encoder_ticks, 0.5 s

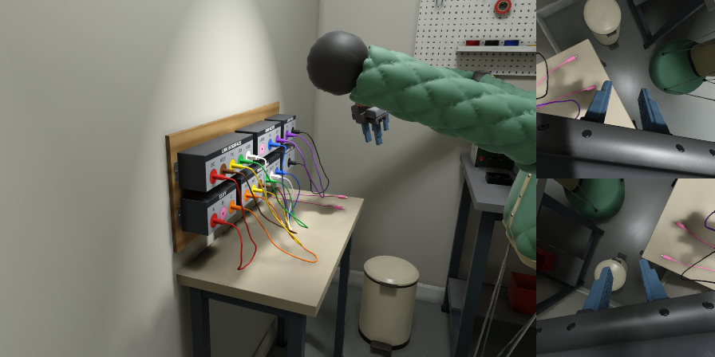R joints 126 77 -115 121 -58 92 -82, 559 -397 1062, -20 28 -94, 80 59 0, 38. L joints 110 16 -97 110 -60 67 -41, 559 -201 1054, -21 -27 -94, -78 63 0, 38. Torso joints 583. Base. Camera 424 1116 1321, 34 -89 -30, -93 -36 1
3486,2925,740,3428,1384,3096,1112,38,3296,2231,945,3296,1367,2807,1583,38,583,0,0,2048

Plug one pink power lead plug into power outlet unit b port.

3418,2902,676,3464,1187,3063,714,62,3174,2145,909,3212,1301,2921,1105,62,583,0,0,2048
